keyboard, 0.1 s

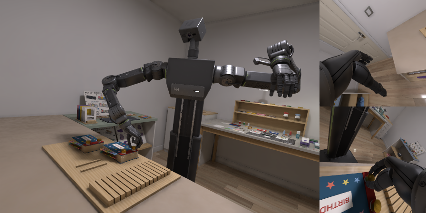R -105 323 843, -1 100 0, 100 1 8, 18, tips 13 25 104, 20 56 105, 5 57 105, -8 34 51, -18 34 46. L 428 -19 610, 0 100 0, 29 0 96, 81, tips 13 10 103, 18 -89 104, 3 -90 105, -11 -90 102, -24 -88 86. Base. Camera 400, 1 12 99, 99 -10 0

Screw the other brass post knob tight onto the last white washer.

R> e10 x15
